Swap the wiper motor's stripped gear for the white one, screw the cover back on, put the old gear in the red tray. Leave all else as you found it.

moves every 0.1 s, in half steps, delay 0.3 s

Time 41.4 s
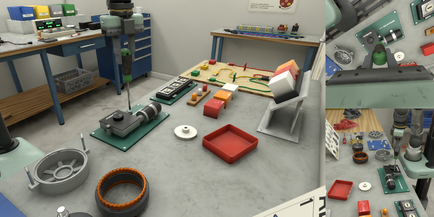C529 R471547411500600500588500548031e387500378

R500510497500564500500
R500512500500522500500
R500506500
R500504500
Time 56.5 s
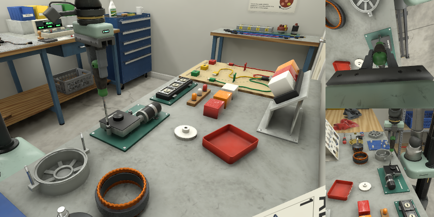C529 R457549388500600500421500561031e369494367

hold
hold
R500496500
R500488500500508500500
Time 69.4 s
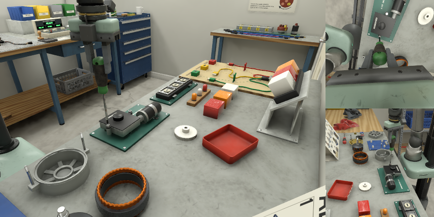C529 R458548389500600500596500473031e370494368

R498504501500410500500
R498504501500390500500
R498504501500386500500
R497504500500386500500
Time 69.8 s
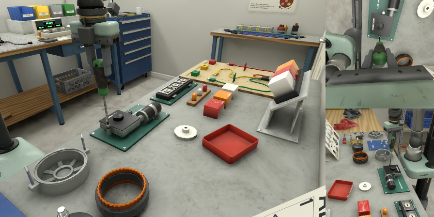C529 R458549389500600500598500478031e370494368

R497504500500386500500
R497504500500386500500
R499504498500386500500
R499504498500386500500
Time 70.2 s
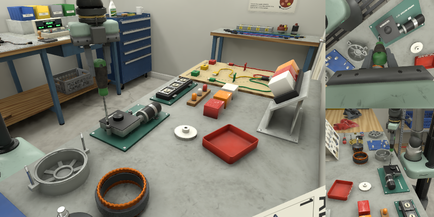C529 R457549389500600500581500559031e370494368

R499504498500386500500
R499504498500386500500
R500504497500386500500
R502504499499384498500
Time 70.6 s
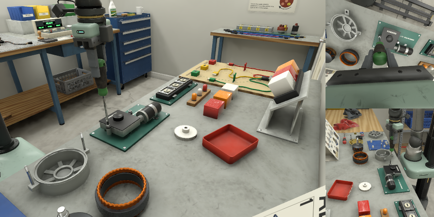C529 R457549389500600500509500600031e369494367

R502504499500386500500
R502504499500386500500
R502504499500386500500
R502504499500386500500
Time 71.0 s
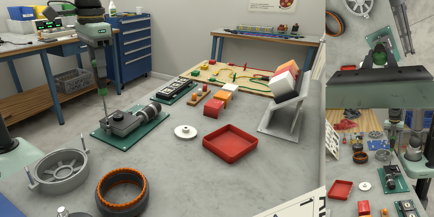C529 R457549389500600500430500572031e369494367

R502504499500384500500
R502504499500384500500
R503504500500386500500e502500506
R503504500500386500500
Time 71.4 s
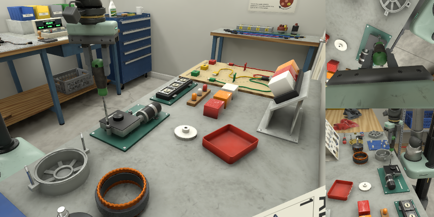C529 R457549388500600500400500495031e369494367

R503504500500394500500
R502504499500434500500
R500504500500474500500
hold
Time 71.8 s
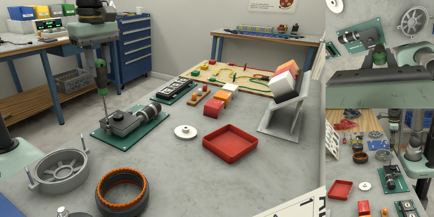C529 R458549388500600500438500421031e370494367

hold
R500496500
R500488500500508500500
R500488500500548500500
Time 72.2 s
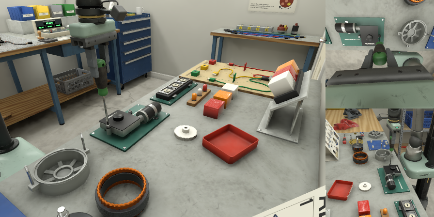C529 R458549388500600500455500411031e370494367

R498496501500588500500
R497500500500608500500
R497500500500612500500
R498500501500612500500
